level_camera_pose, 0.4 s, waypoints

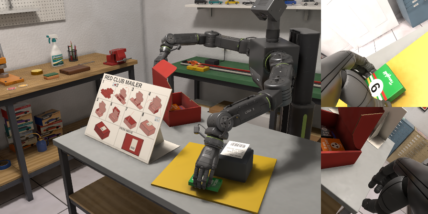R -2 483 1847, 7 99 -14, -61 -7 -79, 19, tips 13 23 105, 18 55 105, 3 55 105, -10 56 102, -23 58 92. L 109 611 911, -9 100 3, 47 2 88, 49, tips 13 -8 105, 18 -70 105, 3 -70 106, -11 -69 102, -23 -66 91. Base. Camera 645, -1 36 93, 100 4 0
R499621712507599486439493421019t500500500i500500500m500500500r500500500l500500500 L527653478491600503547502588049t500500500i500500500m500500500r500500500l500500500 B500500500

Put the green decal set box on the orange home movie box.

R500621712507599485438493421020i501500500l500501499 L527639478491600503545501589035t500472494i500515498m500509499r501503500l500501500
